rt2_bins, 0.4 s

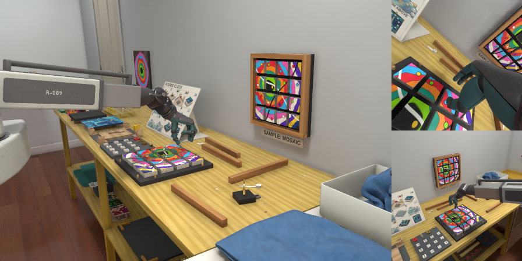R 651 415 889, 5 2 -100, 95 30 6, 42, tips 15 18 122, 23 76 123, 6 75 123, -9 32 78, -18 32 70. Base. Camera 408 -886 1289, 21 94 -26, 97 -23 -4

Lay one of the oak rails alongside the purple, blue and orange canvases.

0 198 120 127 125 135 124 147 128 126 129 128 130 128 128 131 129 128 127 129 128 128 129 128 128 128
